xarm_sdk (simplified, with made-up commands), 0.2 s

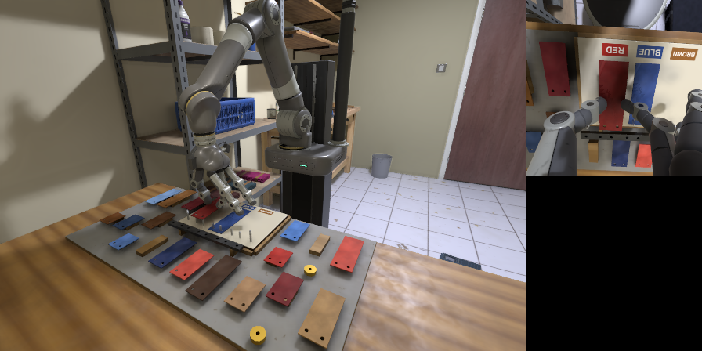R 525 -41 80, -4 0 -100, -1 100 0, 23, tips 0 -25 176, 30 121 161, 0 22 179, -30 121 161. Base. Camera 1014 457 408, -79 -51 -35, -53 85 -3
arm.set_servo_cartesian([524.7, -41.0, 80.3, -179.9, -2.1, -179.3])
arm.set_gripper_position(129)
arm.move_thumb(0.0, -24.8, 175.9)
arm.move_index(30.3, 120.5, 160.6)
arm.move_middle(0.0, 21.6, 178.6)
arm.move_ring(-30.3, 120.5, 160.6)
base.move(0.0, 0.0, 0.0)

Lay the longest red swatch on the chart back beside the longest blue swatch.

arm.set_servo_cartesian([525.0, -41.0, 76.6, -179.8, -0.7, -179.3])
arm.set_gripper_position(45)
arm.move_thumb(0.0, -23.5, 176.0)
arm.move_index(30.3, 120.8, 161.1)
arm.move_middle(0.0, 18.8, 177.8)
arm.move_ring(-30.3, 120.8, 161.1)
base.move(0.2, 0.0, 0.0)
